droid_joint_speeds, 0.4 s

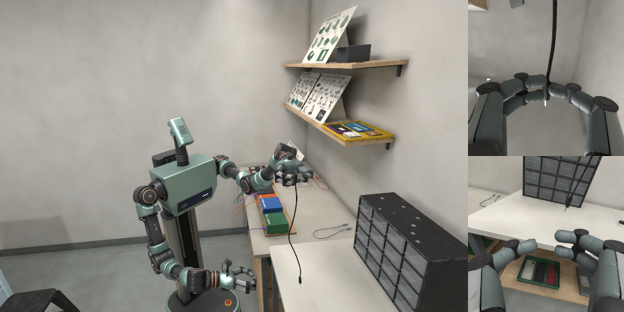R joints 18 6 96 69 -64 21, 631 -82 1001, 56 81 -20, 83 -52 22, 21, tips 0 -20 129, 12 19 130, -12 18 131. L joints 85 -11 55 43 -59 -118, 776 -34 1456, 69 -73 0, 73 69 0, 3, tips 0 12 130, 12 -7 130, -12 -9 131. Torso joints 689. Base. Camera 1148 -598 1800, -70 62 -35, 68 73 -8

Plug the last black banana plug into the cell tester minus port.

[-0.01, 0.00, 0.01, 0.00, 0.00, 0.00, 0.83, 0.000, 0.000, 0.000, 0.000, 0.000, 0.000, 0.000, 0.000, 0.000, -0.01, 0.00, 0.02, -0.01, -0.01, 0.01, 1.00, 0.000, 0.000, 0.000, 0.000, 0.000, 0.000, 0.000, 0.000, 0.000, 0.000, -0.006, -0.002, 0.009]
